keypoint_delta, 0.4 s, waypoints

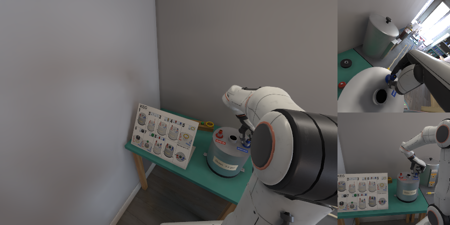R 409 548 457, 1 100 1, 96 0 -29, 7, tips 20 45 176, 23 84 178, 10 63 91, -14 58 81, -31 59 73. Base. Camera 787, 0 61 79, 100 0 0

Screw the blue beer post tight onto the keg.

R500501501509500502488500491t503510497i502489496m500500499r499502499l501500500 B500500500
